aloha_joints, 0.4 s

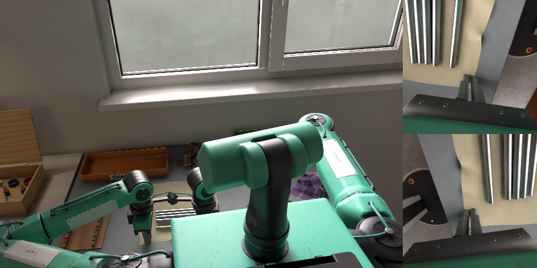R joints 96 8 -100 114 92 -79 20, 394 67 13, 0 0 -100, 100 -8 0, 6. L joints 71 60 -74 133 82 -96 -24, 416 246 13, 1 0 -100, -100 9 -1, 7. Torso joints 474. Base. Camera -327 146 829, 85 -10 -52, -14 -99 -4
[1.231, 1.049, -1.286, 2.326, 1.431, -1.675, -0.416, 0.07, 1.680, 0.148, -1.751, 1.995, 1.604, -1.379, 0.346, 0.05, 0.474, 0.000, 0.000, 0.000]

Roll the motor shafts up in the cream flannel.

[1.232, 1.042, -1.286, 2.307, 1.430, -1.675, -0.428, 0.02, 1.677, 0.151, -1.753, 1.981, 1.603, -1.380, 0.330, 0.01, 0.473, 0.000, 0.000, 0.000]
